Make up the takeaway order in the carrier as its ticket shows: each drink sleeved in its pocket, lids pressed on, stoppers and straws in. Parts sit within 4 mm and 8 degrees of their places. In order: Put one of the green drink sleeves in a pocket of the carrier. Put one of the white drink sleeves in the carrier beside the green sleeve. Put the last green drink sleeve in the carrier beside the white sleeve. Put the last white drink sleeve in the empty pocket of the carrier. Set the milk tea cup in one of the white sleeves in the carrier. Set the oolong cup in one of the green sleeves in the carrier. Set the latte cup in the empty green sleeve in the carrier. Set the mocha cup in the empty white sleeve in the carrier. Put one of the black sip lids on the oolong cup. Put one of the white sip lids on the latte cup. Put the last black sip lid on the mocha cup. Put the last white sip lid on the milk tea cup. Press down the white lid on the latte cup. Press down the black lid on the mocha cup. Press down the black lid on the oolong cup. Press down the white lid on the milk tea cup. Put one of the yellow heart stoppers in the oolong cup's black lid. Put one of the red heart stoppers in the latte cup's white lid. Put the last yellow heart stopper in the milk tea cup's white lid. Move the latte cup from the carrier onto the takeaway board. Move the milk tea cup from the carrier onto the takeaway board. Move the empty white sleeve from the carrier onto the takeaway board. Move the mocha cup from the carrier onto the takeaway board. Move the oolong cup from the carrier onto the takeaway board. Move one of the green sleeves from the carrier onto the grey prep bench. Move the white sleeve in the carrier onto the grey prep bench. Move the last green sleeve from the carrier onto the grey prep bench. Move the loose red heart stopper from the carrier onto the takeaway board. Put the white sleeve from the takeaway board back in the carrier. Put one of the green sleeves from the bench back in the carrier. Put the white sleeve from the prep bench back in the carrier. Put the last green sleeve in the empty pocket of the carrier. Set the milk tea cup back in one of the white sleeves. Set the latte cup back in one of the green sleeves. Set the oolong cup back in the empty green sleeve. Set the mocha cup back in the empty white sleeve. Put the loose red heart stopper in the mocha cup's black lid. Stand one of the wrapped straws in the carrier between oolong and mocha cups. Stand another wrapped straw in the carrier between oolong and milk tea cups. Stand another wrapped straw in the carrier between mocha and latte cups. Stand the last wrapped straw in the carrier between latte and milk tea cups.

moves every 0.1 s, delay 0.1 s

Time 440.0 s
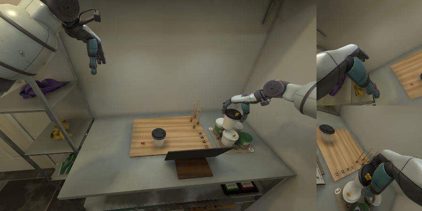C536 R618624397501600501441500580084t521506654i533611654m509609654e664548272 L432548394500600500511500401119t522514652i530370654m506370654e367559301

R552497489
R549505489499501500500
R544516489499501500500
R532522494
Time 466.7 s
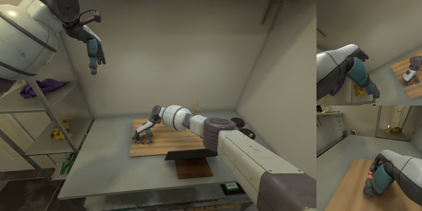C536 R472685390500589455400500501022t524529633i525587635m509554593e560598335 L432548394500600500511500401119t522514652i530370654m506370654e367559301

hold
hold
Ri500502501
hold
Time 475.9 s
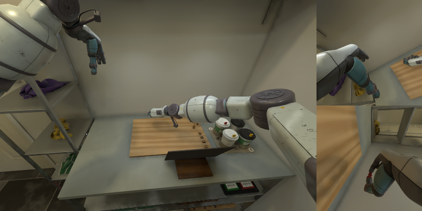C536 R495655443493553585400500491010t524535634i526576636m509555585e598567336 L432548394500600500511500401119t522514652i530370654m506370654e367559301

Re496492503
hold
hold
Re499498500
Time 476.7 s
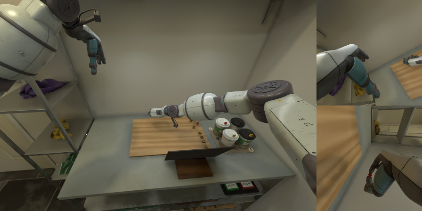C536 R495656443492553584400500491010t524535634i526576636m509555585e595561338 L432548394500600500511500401119t522514652i530370654m506370654e367559301

Re485478507
R501500500e482477507
Re482479506
R501499501
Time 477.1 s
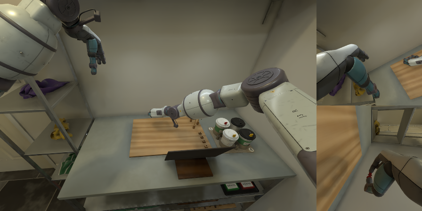C536 R495656443492553585400500491010t524535634i526576636m509555585e589552341 L432548394500600500511500401119t522514652i530370654m506370654e367559301

hold
hold
hold
hold
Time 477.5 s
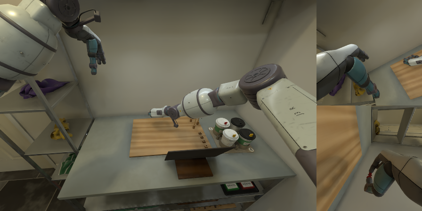C536 R495655443492553585400500491010t524535634i526576636m509555585e586549341 L432548394500600500511500401119t522514652i530370654m506370654e367559301

R499512499
R499525499e504532497
R499540499e508552493
R501546502e502553493
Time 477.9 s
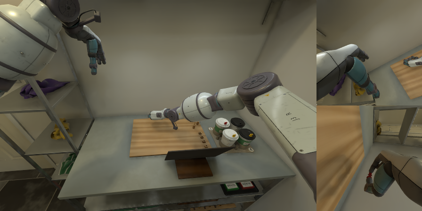C536 R495663443493553584400500491010t524535634i526576636m509555585e587556341 L432549394500600500511500401119t522514652i530370654m506370654e368559301

R500542500e494540495
R499529500t501504498e492525497
R499515500i501497499m500500499e493513498
R500511498t500503498
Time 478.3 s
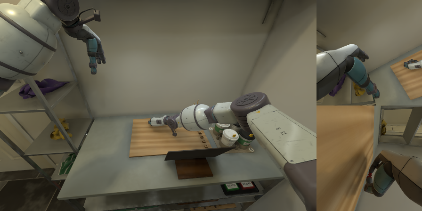C536 R495678443492553584400500491010t524535634i526576636m509555585e586573338 L432548394500600500511500401119t522514652i530370654m506370654e367559301

R499508499
R500506501i500497499m500500501
hold
R500501500
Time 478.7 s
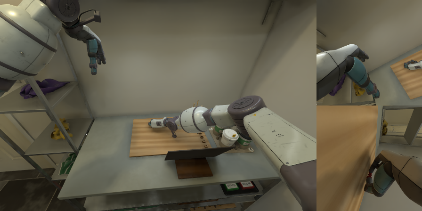C536 R495682443492553584400500491010t524536634i527576636m509555585e584576339 L432548394500600500511500401119t522514652i530370654m506370654e367559301

hold
hold
hold
hold
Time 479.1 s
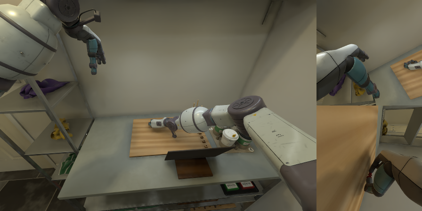C536 R495682443492553584400500491010t524536634i526576636m509555585e584576339 L432548394500600500511500401119t522514652i530370654m506370654e367559301

R500501500
R500501500
hold
hold
R500501500
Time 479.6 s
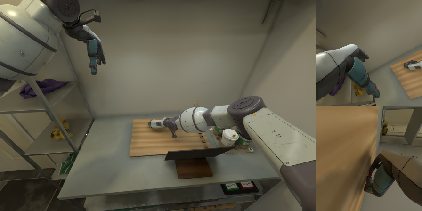C536 R495682443492553584400500491010t524536634i526576636m509555585e584577338 L432548394500600500511500401119t522514652i530370654m506370654e367559301

R500502500
R500502500
hold
hold
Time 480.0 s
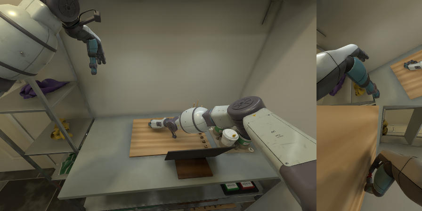C536 R495682443492553584400500491010t524536633i526576636m509555585e584577338 L432548394500600500511500401119t522514652i530370654m506370654e367559301

R500502501
R500503501
hold
hold
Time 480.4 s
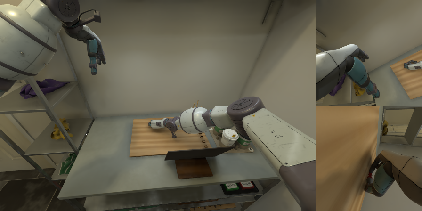C536 R494683443492553585400500491010t524536633i526576636m509555585e583577339 L432548394500600500511500401119t522514652i530370654m506370654e367559301

R500501500t501502499i500498499
R500500500t500499500i500499500
Ri500501500
Rt500499500
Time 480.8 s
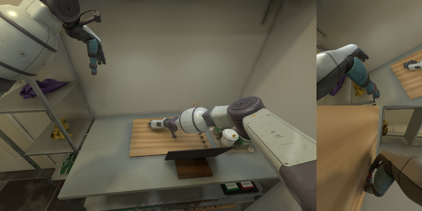C536 R494683443492553584400500491010t524535634i526577636m509555585e584577338 L432548394500600500511500401119t522514652i530370654m506370654e367559301

Rt500499500i500502500
Rt500498500i500502500
Rt500495500i499506500
Rt500492501i498512500m500500504
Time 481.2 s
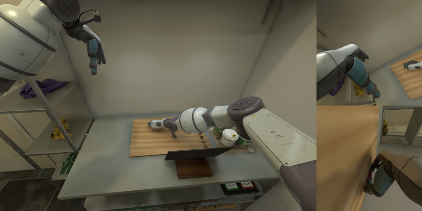C536 R494683443492553584400500491013t524533634i526578635m509555585e584577338 L432548394500600500511500401119t522514652i530370654m506370654e367559301

R500496500t500493501i498512500m500500506
R500491500t500497500i499507500m500500506
R500483500t501500499i500501500
R500478499m500500502e508483502
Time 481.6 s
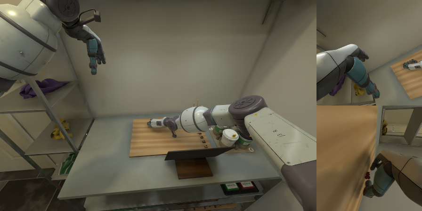C536 R495680443492553585400500491026t524526634i525591635m509555591e585576338 L432548394500600500511500401119t522514652i530370654m506370654e367559301

R501472500e509477503
R500469500e509475502
R500471500e508477502
R500476500e505480501
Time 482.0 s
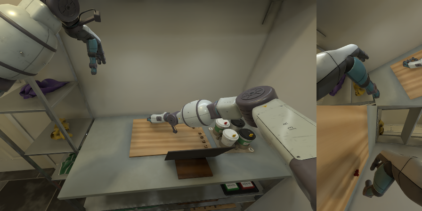C536 R495667443492553585400500491025t524526633i525590635m509555593e589567339 L432548394500600500511500401119t522514652i530370654m506370654e367559301

R500486500e503487501
R500491501e502493501
R500498500e501498500
R500498501e500499500
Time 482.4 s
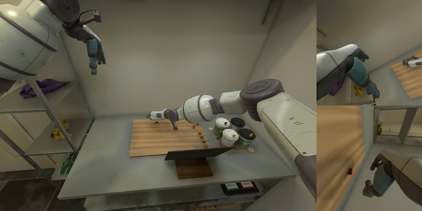C536 R495662443493553584400500491025t524526633i525590635m509555593e590561340 L432548394500600500511500401119t522514652i530370654m506370654e367559301

Re500499500
hold
hold
Rt500498504i499504506
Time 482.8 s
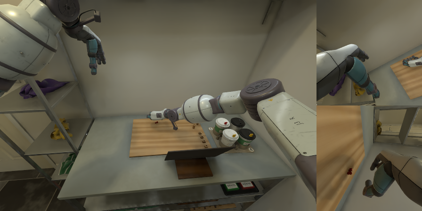C536 R495662443492553584400500491025t524526633i525590635m509555593e590560340 L432548394500600500511500401119t522514652i530370654m506370654e367559301

Rt500488515i497517516
Rt502472519i497531517
Rt498466513i498529510
Rt498473504i500521501
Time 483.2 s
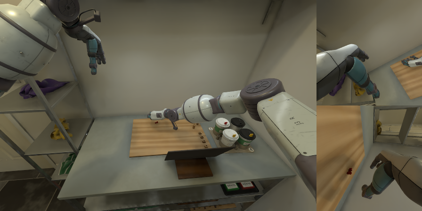C536 R495661443492553584400500491058t525507651i521616653m509555593e590560340 L432548394500600500511500401119t522514652i530370654m506370654e367559301

Rt496487499
Rt498495499
hold
hold
hold
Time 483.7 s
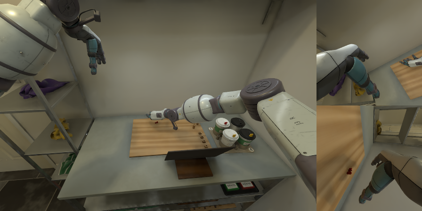C536 R495661443492553584400500491086t521486652i522630653m509555593e590560340 L432548394500600500511500401119t522514652i530370654m506370654e367559301

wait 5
R500499500497502502500t500501500i500493502
R501499500495504505500t500504501i500489502e502500499
R501498501492506508500t500507501i500487501
R501497501489508509500t500509501i500489500
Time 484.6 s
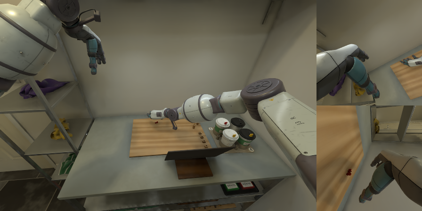C536 R495661443493557582400495495078t521489652i522620655m509555593e591560340 L432548394500600500511500401119t522514652i530370654m506370654e367559301

R502496501488509510500t500510501i500490500
R501495501489510511500t500511500i500490500
R502498500488510510500t500511500i500490500
R502497501488510510500t500511500i500490500
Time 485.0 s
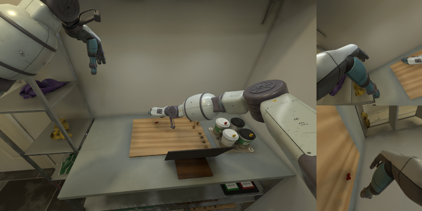C536 R495660443494570571403480512058t522502653i522607655m509555593e592561339 L432548394500600500511500401119t522514652i530370654m506370654e367559301

R502496502488510511500t500510500i500489500
R502497502488510511500t500511500i500489500
R503497502488510510500t500510500i501489500
R503497502488510510500t500510500i501489500
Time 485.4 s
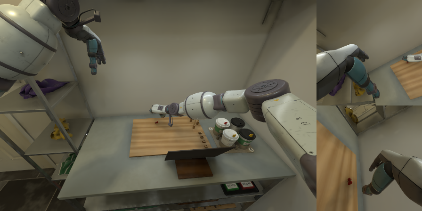C536 R496659443492581558410469531039t522515653i522593655m509555593e593560339 L432548394500600500511500401119t522514652i530370654m506370654e367559301

R502498501488509511500t500510500i501489500
R502499501488509511500t500510500i501490500
R503498502489510511500t500510500i501496500
R502496502489510510500t500511500i500497500
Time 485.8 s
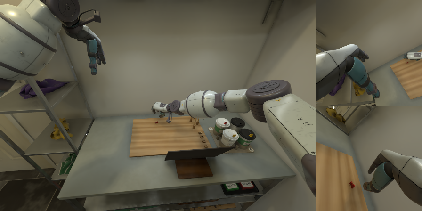C536 R497659443485589544422462550020t521527653i523580655m509555593e594560338 L432548394500600500511500401119t522514652i530370654m506370654e367559301

R503498501488510510500t500502499i500497499
R502498501488510511500t501512497i502484496m500500498
R503499502488510511500t500501500i500499500m500500501
R503499502488510510500t499502501m500500501
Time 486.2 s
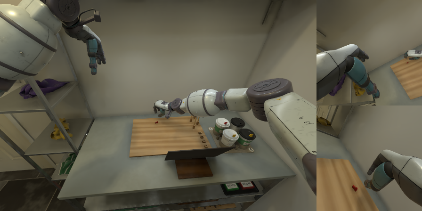C536 R498658443476592530437461568005t522537652i525571653m509555592e594559338 L432548394500600500511500401119t522514652i530370654m506370654e367559301

R503499501488509510500t499497501i499505502
R503499501488509510500t501512497i502489497m500500497
R504501501488510510500t500502500i500502500m499500500
R503499501488510511500i499505501m500500501
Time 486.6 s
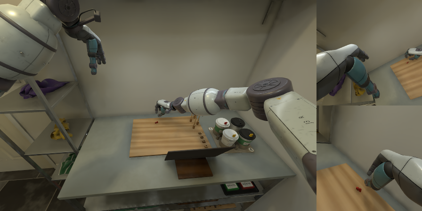C536 R499657443465592517454467582001t522541652i525570653m509555592e594559338 L432548394500600500511500401119t522514652i530370654m506370654e367559301

R503500501488510511500
R503501501488510510500
R503501501488510510500
R503500501488510510500
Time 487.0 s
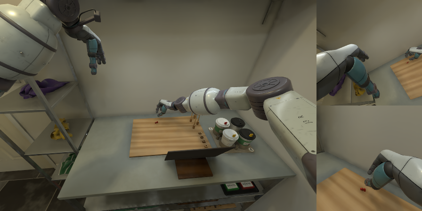C536 R499657443452587507472477593008t521538653i523578655m509555593e594558339 L432548394500600500511500401119t522514652i530370654m506370654e367559301

R504501501488510510500
R503501501489510511500
R503502501489510511500
R504502500488510510500
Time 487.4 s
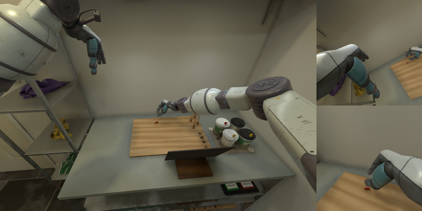C536 R500658443438579500489491599008t521538653i523578655m509555593e594558339 L432548394500600500511500401119t522514652i530370654m506370654e367559301

R503501500488509510500
R504504500489509510500
R507519500493506506500
R510531500497502502500
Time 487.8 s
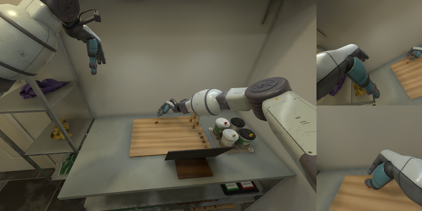C536 R502659443427568497503508600008t521538653i523578655m509555593e594559339 L432548394500600500511500401119t522514652i530370654m506370654e367559301

R509532500
R506524501
R503513501
hold
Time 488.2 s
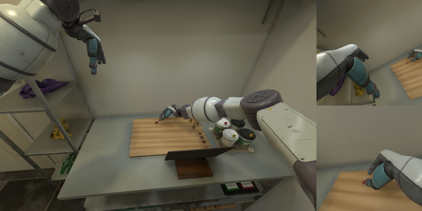C536 R505671443427568496503509600008t521538653i523578655m509555593e592569337 L432548394500600500511500401119t522514652i530370654m506370654e367559301

hold
hold
hold
hold
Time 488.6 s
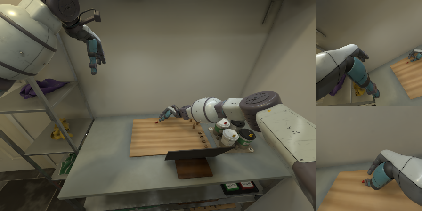C536 R505671443427568496503509600008t521538653i523578655m509555593e592571337 L432548394500600500511500401119t522514652i530370654m506370654e367559301

R500500500
hold
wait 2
R495505500500496500500
R490511500500493500500
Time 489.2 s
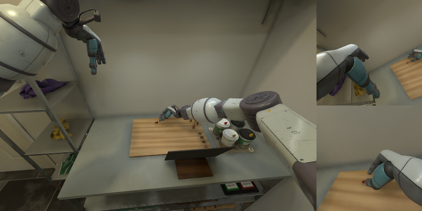C536 R505671443427568496503509600008t521538653i523578655m509555593e592571337 L432548394500600500511500401119t522514652i530370654m506370654e367559301

R487513500500491500500
R489511500501492500500
R493506500501495500500
hold
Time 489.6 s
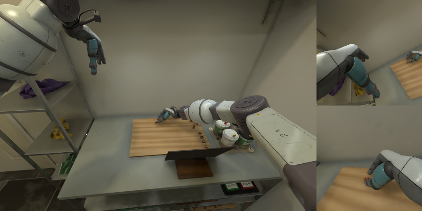C536 R500676443428568488491509599008t521538653i523578655m509555593e585576338 L432548394500600500511500401119t522514652i530370654m506370654e367559301

R500499500
hold
hold
hold
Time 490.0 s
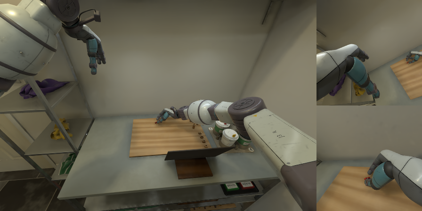C536 R500677443428568487490508599008t521538653i523578655m509555593e584577338 L432548394500600500511500401119t522514652i530370654m506370654e367559301

hold
hold
R500499501
hold
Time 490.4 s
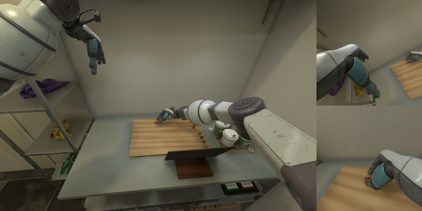C536 R500677443428568487490508599008t521538653i523578655m509555593e584577338 L432548394500600500511500401119t522514652i530370654m506370654e367559301

hold
hold
R499503499500501500500
R499506499499502500500
R499508499
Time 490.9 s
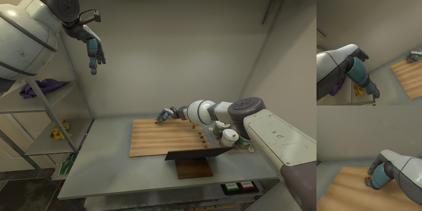C536 R500677443428568487491509599008t521538653i523578655m509555593e584578338 L432548394500600500511500401119t522514652i530370654m506370654e367559301

R499507500
R500507500
R500506499
hold
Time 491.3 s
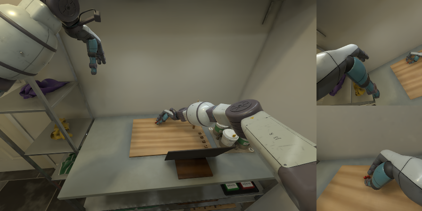C536 R499680443428568488492509599008t521538653i523578655m509555593e582580338 L432548394500600500511500401119t522514652i530370654m506370654e367559301

hold
hold
R500503500
hold
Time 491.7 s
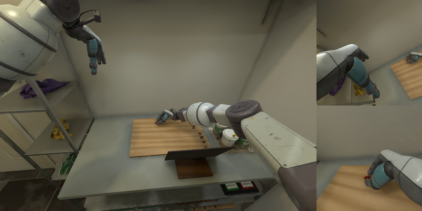C536 R499680443428568488492509599007t521538653i524577655m509555593e582581338 L432548394500600500511500401119t522514652i530370654m506370654e367559301

Rt500502500i500500501
R500501499t500505500i500497500
R500499499t500505500i500496500
Rt500505500i500494500
Rt500504500
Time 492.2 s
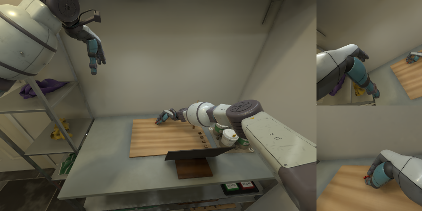C536 R499680442428568488492509599001t521543653i524574655m509555593e583580338 L432548394500600500511500401119t522514652i530370654m506370654e367559301

Rt500504500i501495500
Rt500504500i501494500
Rt500504500i501494500
Rt500501500i500498500
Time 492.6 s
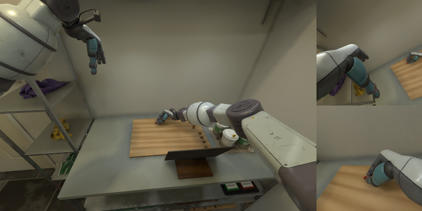C536 R499680443428568488492509599000t522547654i525569656m509555593e583580338 L432548394500600500511500401119t522514652i530370654m506370654e367559301

Rt501513495i502487494m500500498
Rt503526489i505475488m500499496
R500498500t505535483i507468482
R500494500t504533485m500500496
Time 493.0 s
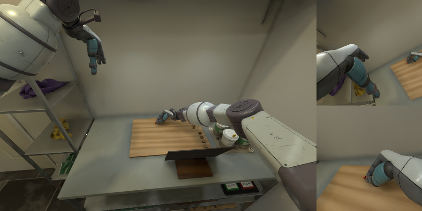C536 R499680442428568488492509599000t521549653i525566655m509554591e583580338 L432548394500600500511500401119t522514652i530370654m506370654e367559301

R500492500m500500496
R500492500m500500496
R500491500m500500496
R500490500
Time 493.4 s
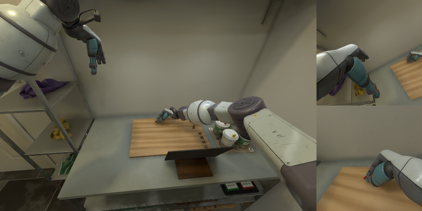C536 R499676443428568488492509599000t521549652i525566655m509554586e584577338 L432548394500600500511500401119t522514652i530370654m506370654e367559301

R500491500t505532485m500500496
R500492500
R500495500m500500496
hold
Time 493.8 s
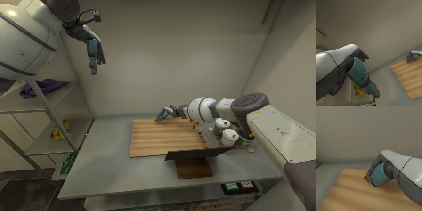C536 R499673443428568488492509599000t521550652i525566655m509554581e586573339 L432548394500600500511500401119t522514652i530370654m506370654e367559301

hold
Rt505531486m500502499
R500498500
R502491498500500499500
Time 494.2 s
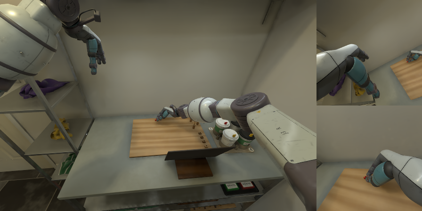C536 R499673442428568488492509599000t521550652i525566655m509555579e586573339 L432548394500600500511500401119t522514652i530370654m506370654e367559301

R506483495501500498500
R517480488501501495500
R527483479501501491500
R536485473501502489500
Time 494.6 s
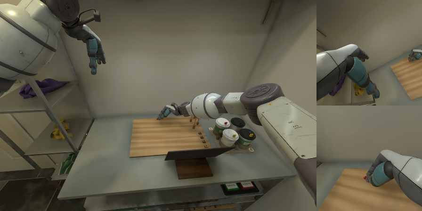C536 R505666439432572490493508599000t521550652i525566655m509556579e592564338 L432548394500600500511500401119t522514652i530370654m506370654e367559301

R540487469501502487500
R543488468501501486500
R541488471501501487500
R532491479501501489500e513467491
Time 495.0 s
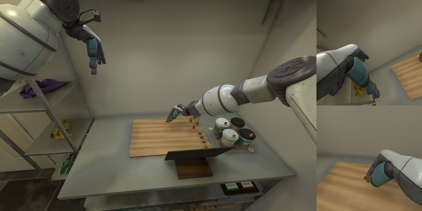C536 R522660426445584494498506600000t521550652i525566655m509556579e603542335 L432548394500600500511500401119t522514652i530370654m506370654e367559301

R523495486500501492500e513482492
R521497487500500492500e513487492
R519496488500500493500e513488491
R520493488500500493500e513488490
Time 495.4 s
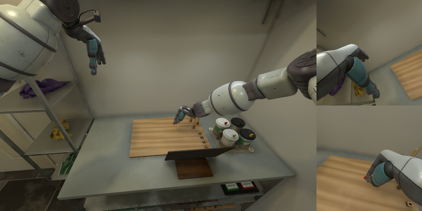C536 R533658419456590496500504600000t521550652i525566655m509556579e611533330 L432548393500600500511500401119t522514652i530370654m506370654e367559301

R530492482501501490500e521487485
R540490478502502488500e531488478
R545489478502502486500e537494473
R546488481501502486500e538501470
